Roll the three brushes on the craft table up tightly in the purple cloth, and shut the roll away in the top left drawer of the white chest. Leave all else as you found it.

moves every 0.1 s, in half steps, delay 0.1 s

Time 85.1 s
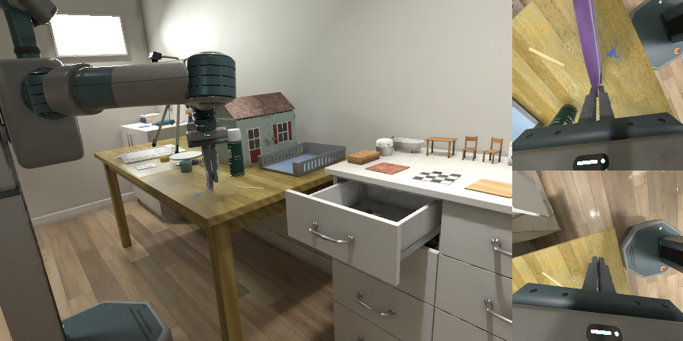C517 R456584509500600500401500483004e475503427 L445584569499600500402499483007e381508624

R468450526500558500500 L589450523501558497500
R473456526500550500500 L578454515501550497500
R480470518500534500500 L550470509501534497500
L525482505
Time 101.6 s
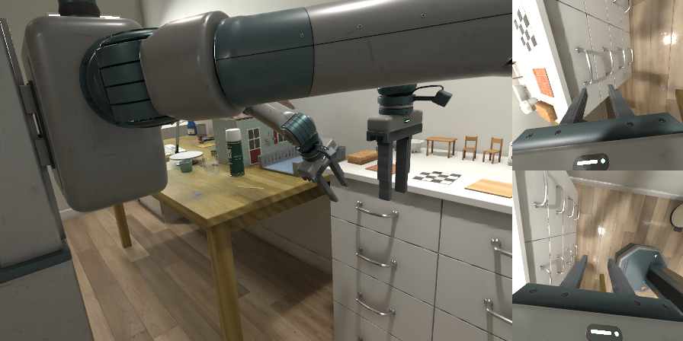C517 R568573416500600500420500441050e567497332 L556595485547582534434558452050e474513525

hold
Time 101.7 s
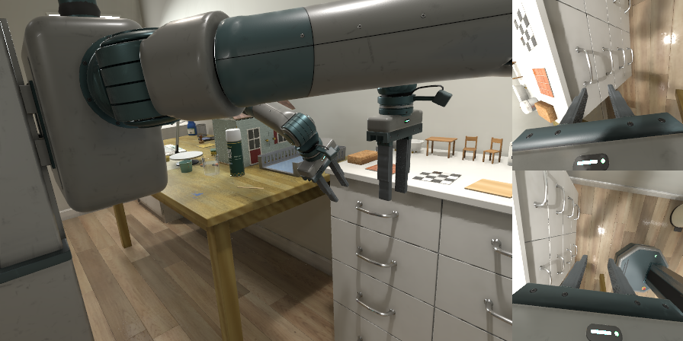C517 R568573416500600500420500441050e567497332 L556595485547582534434558452050e474513525

hold
hold
hold
hold
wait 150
done
